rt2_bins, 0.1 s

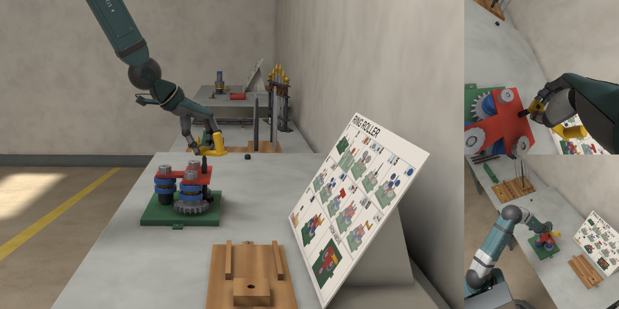R 373 -537 164, -2 -20 -98, 62 -77 15, 20, tips 15 29 124, 24 63 125, 7 63 125. Base. Camera -828 -742 437, 97 11 -23, 11 -99 1

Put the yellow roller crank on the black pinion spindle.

0 129 129 126 128 128 128 242 128 128 128 128 128 128 128 128 128 128 128 128
